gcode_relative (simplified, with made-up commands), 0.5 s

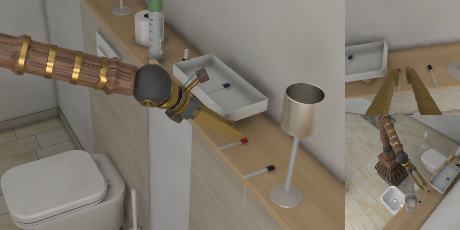R 868 -251 78, 74 3 -67, 3 -100 -1, 20. Camera 218 -1172 934, 37 72 -59, 89 -45 1

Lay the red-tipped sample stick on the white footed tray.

G91 G1 X9.0 Y7.0 Z-31.6 A-0.2 B-1.8 C-0.4 S19.8
